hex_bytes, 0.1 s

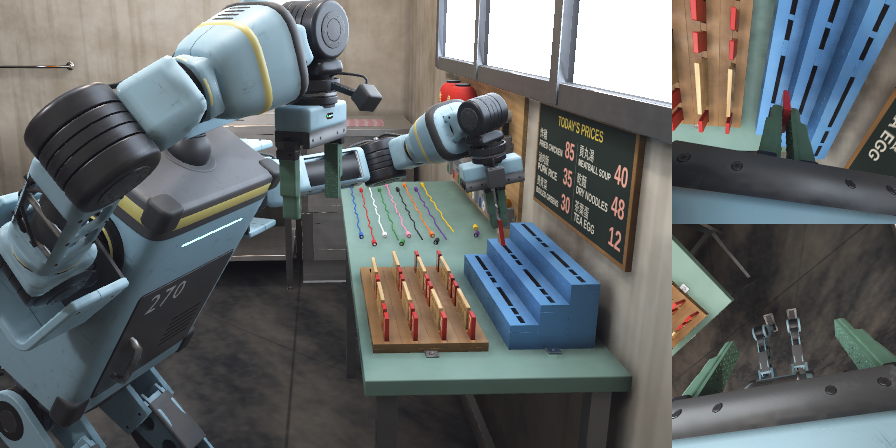R -31 207 868, 0 100 0, -41 0 -91, 110. L 311 356 1294, 20 98 1, 98 -20 2, 7. Base. Camera 541, 0 27 96, 100 1 0

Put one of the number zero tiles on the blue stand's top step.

8008008008008008000007248C68407D88017FFFFF800800800
